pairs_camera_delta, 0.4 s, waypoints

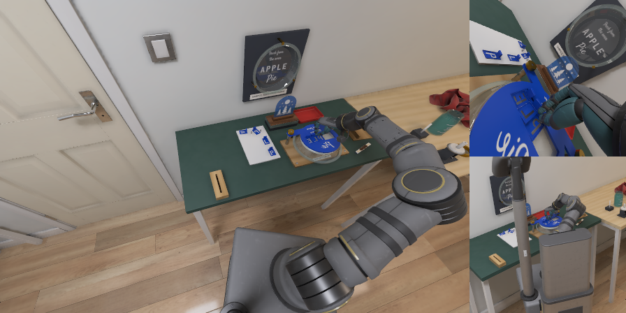R 370 -102 778, 3 48 88, -57 -71 40, 0, tips 12 35 104, 20 44 105, 5 47 105. Base. Camera 1462, 0 -60 -80

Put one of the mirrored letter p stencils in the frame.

position x=+1 y=+0 z=+5 rotation rx=-5.8 ry=-2.8 rz=+1.9 thumb thumb_x=+0 thumb_y=+2 thumb_z=+0 index index_x=+0 index_y=-2 index_z=+0 middle middle_x=+0 middle_y=-1 middle_z=+0 | base forward=+0 left=+0 turn_left=+0.0
